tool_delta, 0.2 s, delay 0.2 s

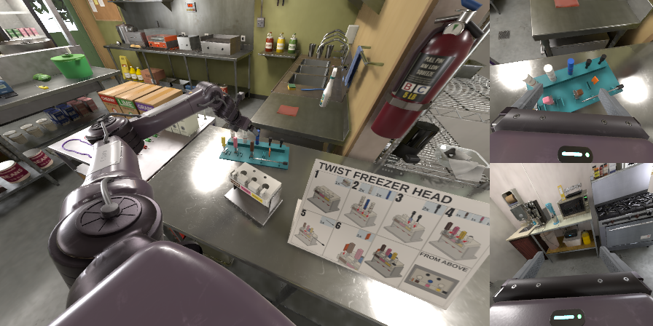R 537 159 -462, 95 26 -17, -23 24 -94, 110. L 5 421 671, 39 76 53, 79 2 -62, 110. Base. Head 40 44. Camera 611, 0 69 72, 100 0 0

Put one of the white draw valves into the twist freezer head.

R500500500500500500500 L522460528522501473500 B500500500 E499500
